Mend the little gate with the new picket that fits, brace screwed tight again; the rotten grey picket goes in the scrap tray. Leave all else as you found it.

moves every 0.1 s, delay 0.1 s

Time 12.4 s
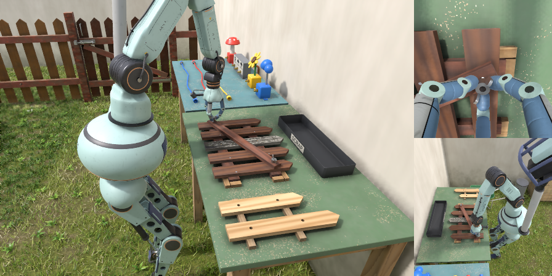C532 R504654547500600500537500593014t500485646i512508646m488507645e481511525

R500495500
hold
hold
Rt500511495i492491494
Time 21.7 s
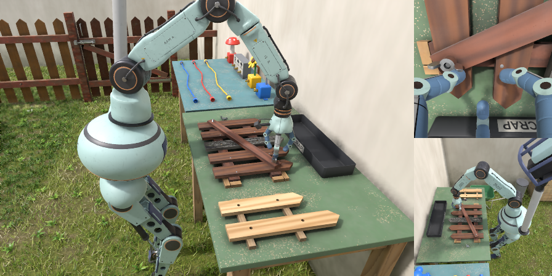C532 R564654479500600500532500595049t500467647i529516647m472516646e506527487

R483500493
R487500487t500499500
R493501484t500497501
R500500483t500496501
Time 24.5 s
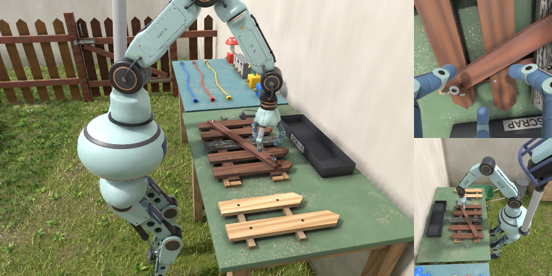C532 R550647481501600500552500585075t500454646i540523647m461522646e497517488

R470503548500520501500
R472503546501519500500
R475502541501516500500
R479502533501513501500
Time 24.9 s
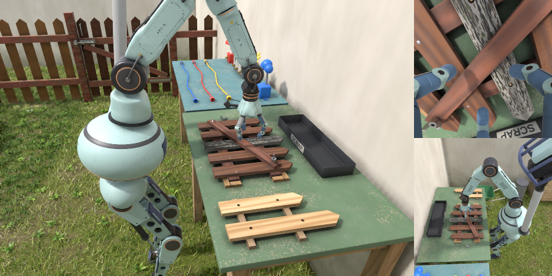C532 R537648502501600499574500567076t500454646i540523647m460523646e492512498

R485501524501510501500
R490501516501507500500
R495501508500504500500
hold
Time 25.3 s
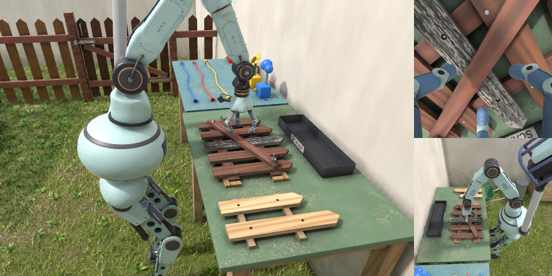C532 R531649511500600500583500556076t500453646i540523647m460523646e489510503

hold
R500500500
R500501500t500505501i496498500m504498501
R500509500t500504500i495497499m505497500
R500518499500499500500t500504500i497498500m503498500
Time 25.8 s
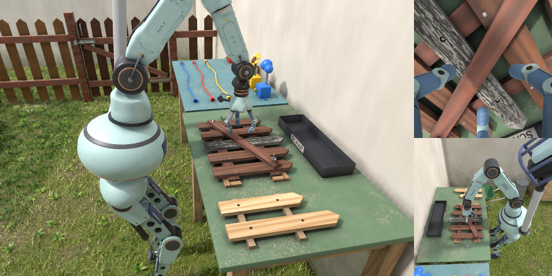C532 R531649512500600499583500556075t500454646i540523647m460523646e489510504

R501522499t500505499i494496499m506497499
R500520499t500501500i500500501m500501500
R500514500i501500500m499501500
R500509500
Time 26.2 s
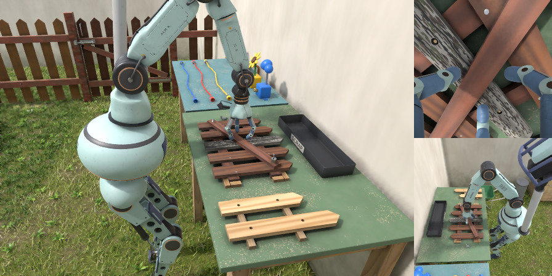C532 R531657511500600500583500556063t500460646i534520646m466520646e495516505

Ri501501500
Rt500499500
hold
hold
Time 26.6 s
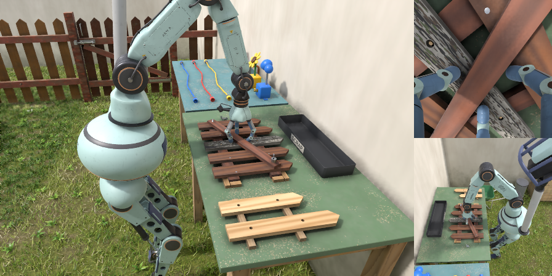C532 R531659511500600500583500556068t500458646i536521647m464521646e497517505

R500501500t500512500i490494500m510494500
R500503500t500512500
Rt500512500i490494500m510494500
Rt500511500i490494500m510494500
Rt500503499i497498499m502498499
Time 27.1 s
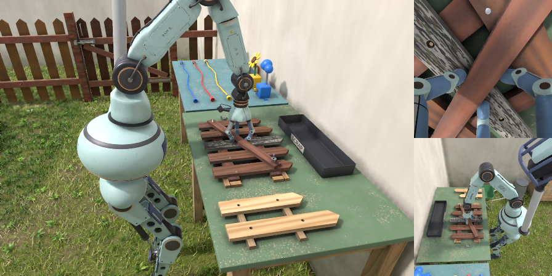C532 R531660511500600499583500556049t500467647i527517647m472517647e497517505

Rt500508497i492494496m507495497
Rt500513494i488490493m511491494
Rt500515495
Rt500516495i490490495m510490495
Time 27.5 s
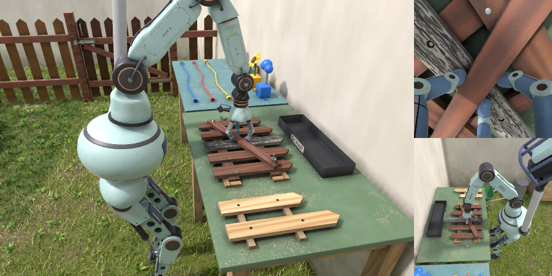C532 R531660511500600499583501556040t500468646i521515645m479515645e497517505

Ri494490497m506490497
R500500500501500500500i495489497m505490497
R500497500502500501500i496489497m504490497
R501493500503500502500i496488497m504489497
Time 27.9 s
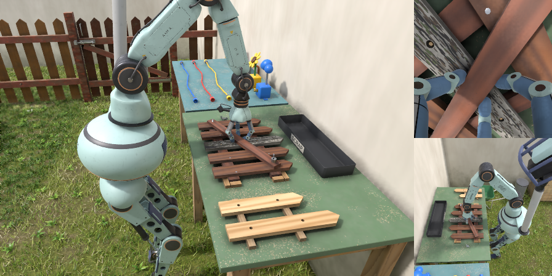C532 R531660511499600500582501557038t500468646i519515644m480515644e497517505

R501491499504500502500
R501490499504500502500i497488497m503489497
R501492499503500502500
R500495499502499501500t500516495i490492495m509493496
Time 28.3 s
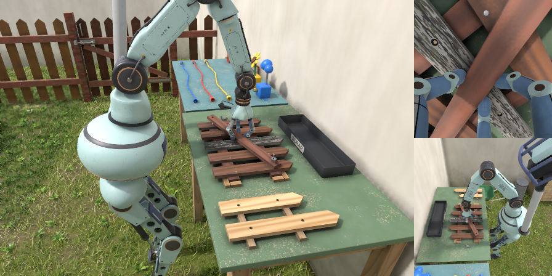C532 R531656511496600505583500556038t500467647i519514645m480514644e496516503

R498497498502498501500
R494499496501496501500
R490500493500493500500i494490496m506491496
R486500489500491499500
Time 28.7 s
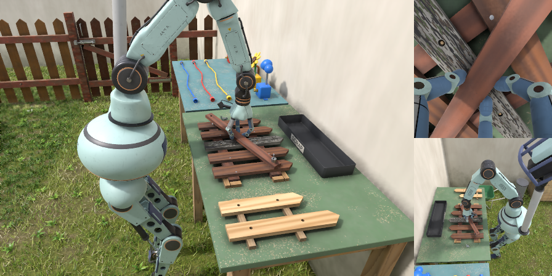C532 R529655510495600507580500560035t500468647i516515644m483515644e495515501

R482500485500488500500
R480499482499486500500i496489496m504490497
R480499479499484500500
R480500476500483500500
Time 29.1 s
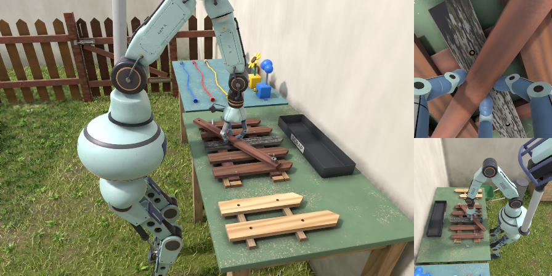C532 R521655503494600506567500574034t500468647i516514644m484514644e493512499

R481502475499483499500i494491496m505492497
R483503474498483498500
R485504474498484498500
R487505475499485498500
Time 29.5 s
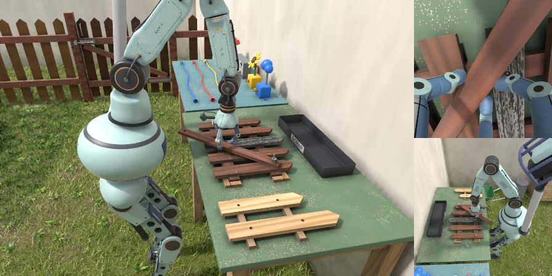C532 R513656492495600503545500589034t500468647i516514644m484515644e491511494

R489507478499487498500
R492507481498489497500
R494507487498492497500
R496506491499495498500
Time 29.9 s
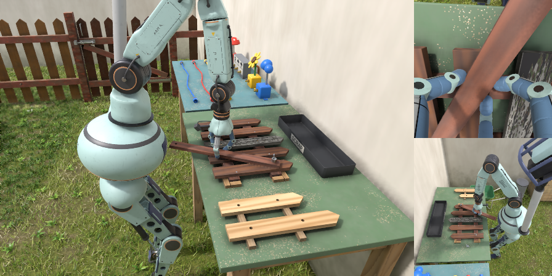C532 R509659483498600501528500596034t500468647i516514644m484515644e491511489

R498503495499498499500
hold
R500501500
hold
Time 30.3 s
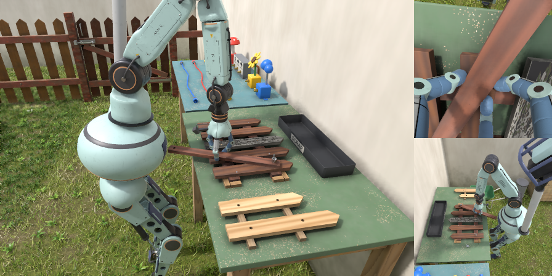C532 R508660481500600500525500597034t500468647i516515643m484515644e492512487

hold
hold
Rt500511497i495494498m504494498
R500500501501500500500t500504499i499497499m501497499
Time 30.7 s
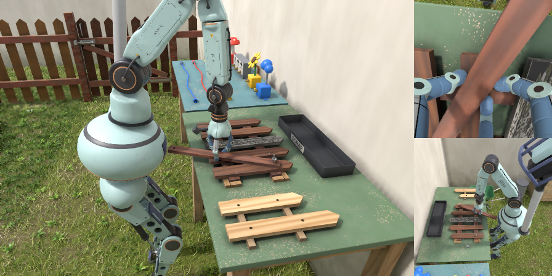C532 R508660481500600499525501597034t500468646i516515643m484515644e492512487

R500499501t500499500i501500500m499500500
R501496501t500497500i503501500m497501500
R501487501t500495500i505502500m495502500
R503478503500499500500t500483500i522509502m478509502
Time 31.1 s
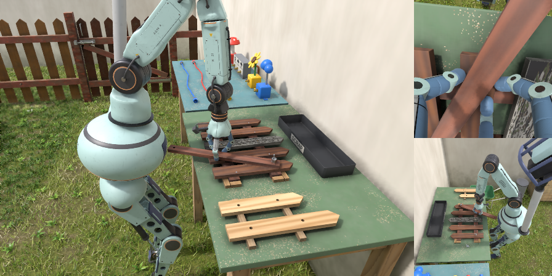C532 R508659481500600500525500597039t500465647i517516644m482516644e491511487

R511480515500494500500t500478499i528511502m473511502
R522488529500487500500t500484500i524509502m477509502
R532496539500483500500t500494500m487505501
R535501544500481500500m494502500
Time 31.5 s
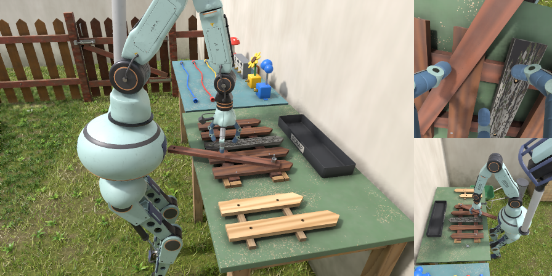C532 R515651490500600500512500599087t500445646i543526646m457526646e486507492

R532503541501482500500
R527503534501485500500i501500500
R521502526501488500500
R514502518501492500500
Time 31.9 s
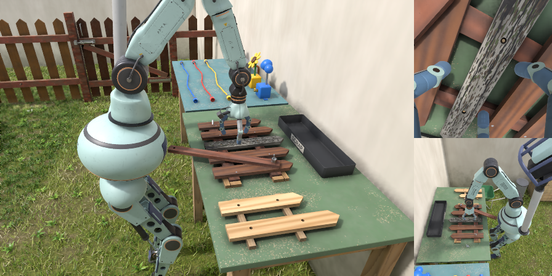C532 R529653506500600499487501599091t500446647i546527646m454527646e491511501

R507501509501496499500
hold
hold
hold
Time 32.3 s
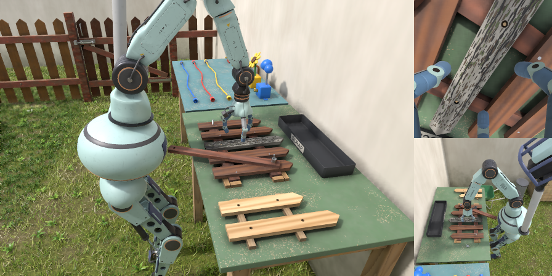C532 R531653509500600500481500598091t500446647i546527646m454527646e492513503

R500509500
R500518500
R500521500
R500519500
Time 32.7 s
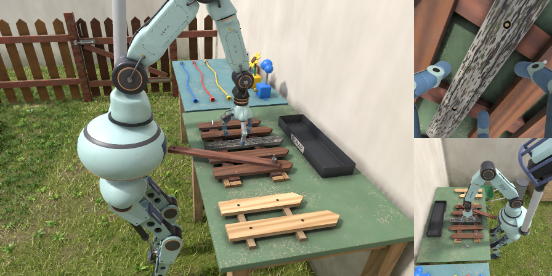C532 R531658509500600500481500598091t500446647i546527646m454527646e495515504

R500514499
R500509499
hold
hold
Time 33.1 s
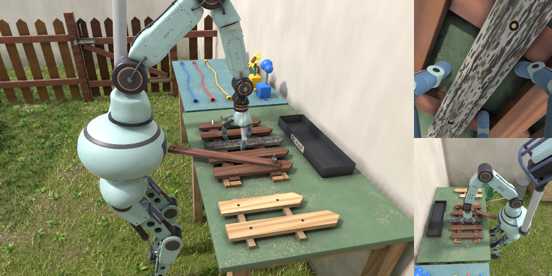C532 R531663509500600500481500598091t500446647i546527646m454527646e499520504

hold
R500501500t500512500i489494500m510493500
R500503500
Rt500511499i490494500m510494500
Rt500512500i490494500m510494500
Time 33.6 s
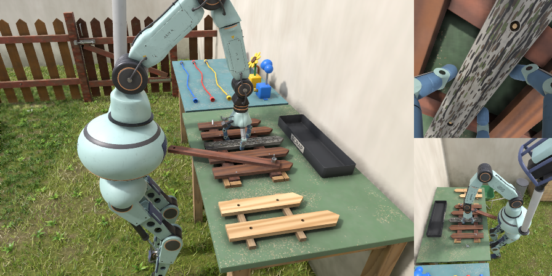C532 R531664509500600500481500598072t500456647i538522646m461522646e500520504

Rt500499500i490494500m500501500
Rt500503500i498498500m502498500
Rt500509498i494493498m508493498
Rt500516496i487490495m517489495
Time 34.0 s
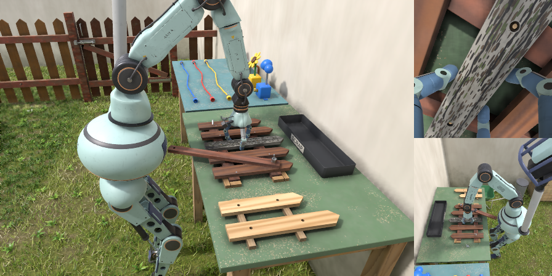C532 R531664509500600500481500598066t500456647i532521647m465521647e500520504

Rt500518495i483488493m518489494
Rt500520495i483487493m516488494
R500498500t500521495i489487495m509488496
R500492500t500520496i494486497m505488498
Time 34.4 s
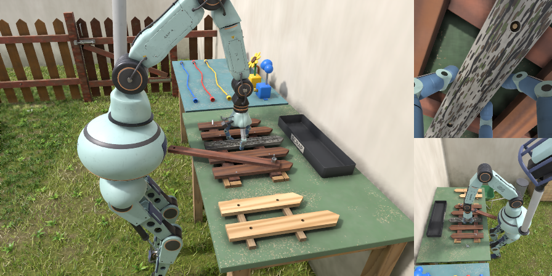C532 R531664509500600500481500598053t500457647i523520644m476520644e500520504

R500484500t500520495m504487498
R500478500i496485497m504486497
R501474501
R509471502500505500500
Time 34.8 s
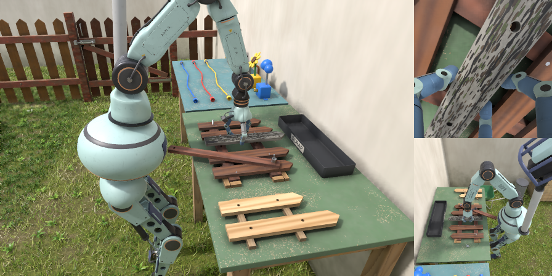C532 R531657509500600500481500598053t500457647i523519644m476519645e496516504

R519471502500511500500i497484497m503486497
R536483504502520499500
R551497506503528498500
R558504506503532499500i498484497m501486498
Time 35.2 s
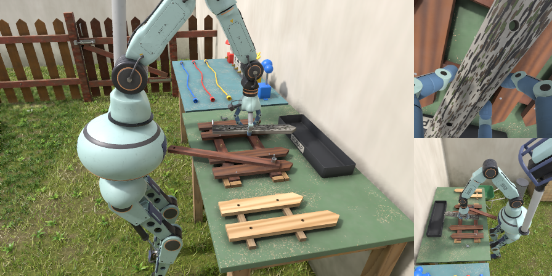C532 R543647511502600502504498600053t500456647i523518645m476518645e492512503

R559504507503533498500i490490495m510490495
R557503507503532498500
R556503507503532498500
R557504507503532497500i492488496m508489496
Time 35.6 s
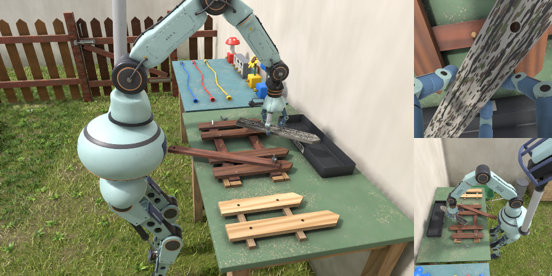C532 R569649513505600504552494585051t500457647i521519644m478519644e503524503

R557503506502532497500
R556503506502532497500i494487497m506488497
R554503507503530497500
R548503507503527498500
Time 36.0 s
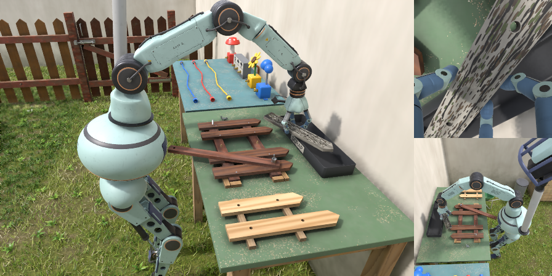C532 R594651516510599504585490551051t500457647i521519644m478519644e513539504

R540503505502523498500
R530502504501517498500
R521501503501511498500i495486496m506487496
R510500501501505498500
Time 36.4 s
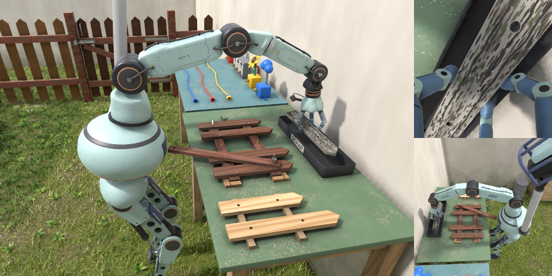C532 R610652518512599503597487522051t500457647i521519644m478519644e521558506

R503500500500502499500
hold
hold
R502511501i495485496m505487496
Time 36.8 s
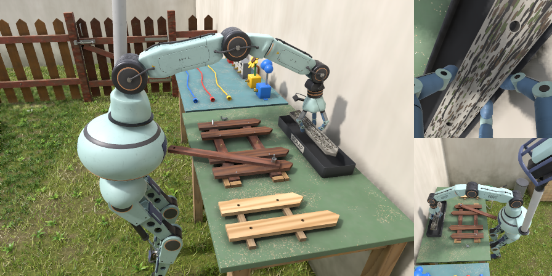C532 R611652518514599502597486518051t500457647i521519644m478519644e522561506

R504523502499500499500
R504528503498500499500
R504523503498500499500
R502518502499500499500i496485496m504487497
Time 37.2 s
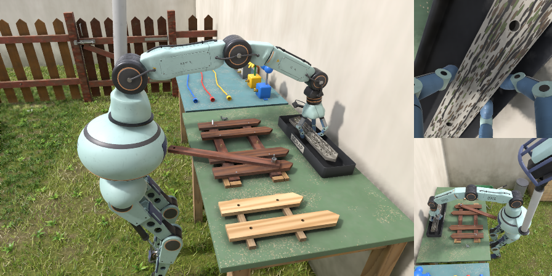C532 R613661519514599501597486519051t500456647i521518644m479518644e523568507

R501512500
R501505499
R501501499
R500500500
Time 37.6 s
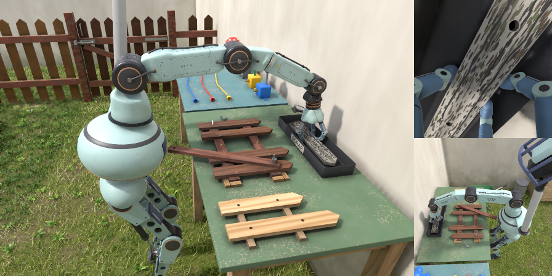C532 R614665519515599500597485519051t500456647i521518644m478518644e523573507

hold
Rt500516497i495493497m504494498
R500499500t500505499i499496499m501497499
R500498500t500499500i501500500m499500500
R500498500t500497500i503501500m497501500
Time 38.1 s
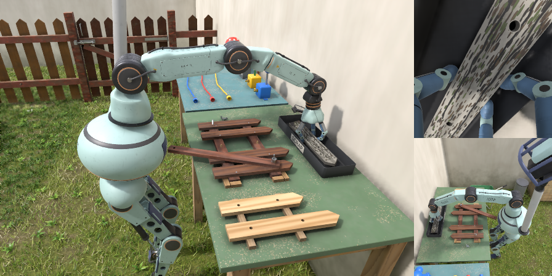C532 R614666519515599500597485519051t500456647i521519644m479519644e523573507

R500496500t500495500i505502500m495502500
R500487500t500489500i520508502m480508502
R498478499t500491500i519506502m481506502
R495469495500498500500t500498500m485504502
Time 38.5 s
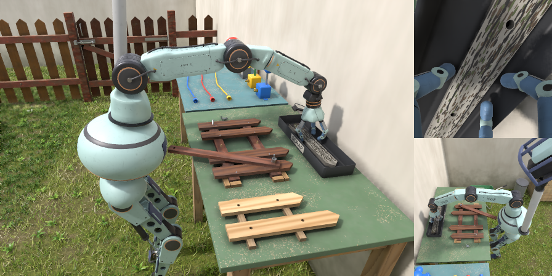C532 R614663519515599500597485519064t500450647i528521645m472522645e523571507

R492465488500496501500t500505500i507501501
R484474473499489502500i503500500
R477487459498482502500
R474494452498480502500
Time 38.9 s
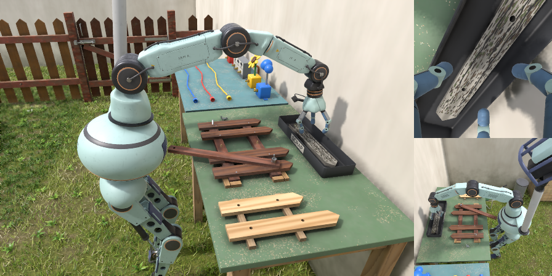C532 R609650513514599501595486527084t500449647i543526647m458525647e520555504

R473496449498479503500
R472496450498479503500
R472496450498479503500
R473496449498478503500
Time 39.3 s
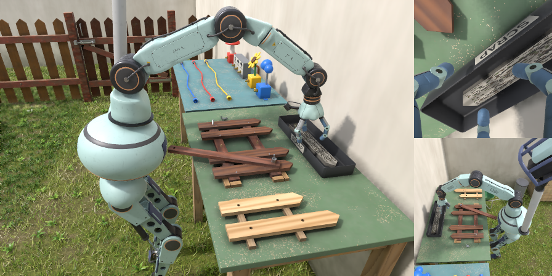C532 R597648492511599502582490556084t500450647i543525646m458525647e515542493

R473497450498478503500
R473497450497479503500
R472497449497478503500
R472496449498478503500
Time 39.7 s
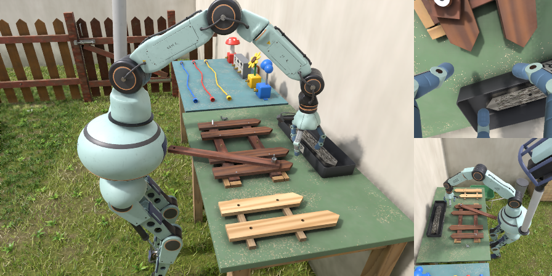C532 R585646469506600502560494580084t500450647i543525646m458525647e511534482

R473496450498479503500
R473498450497479503500
R472500450498479502500
R473503450499482501500
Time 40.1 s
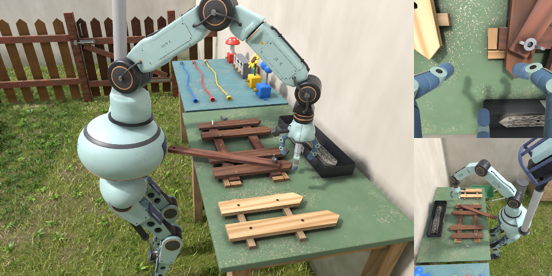C532 R572645447501600501531499595084t500450647i543525646m458525647e506530472

R472507450499485501500
R472510451499487501500
R472511451499487500500
R473511452499488500500
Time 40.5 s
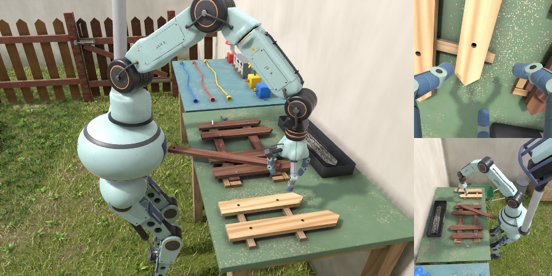C532 R560647425500600501507499600084t500450647i543525646m458525647e502530460

R474511453499488500500
R478509459499489500500
R481508466499491500500
R486505475499494500500
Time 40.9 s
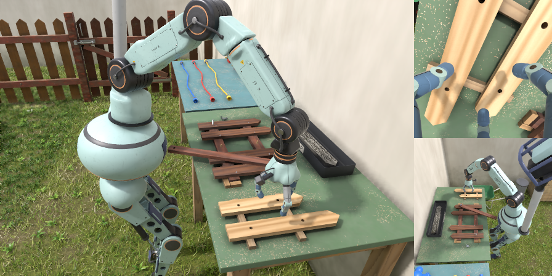C532 R548652405500600501489499599084t500450647i543525646m458525647e498534449

R490504483499496500500
R495502491
R499501497500499500500
R500500501
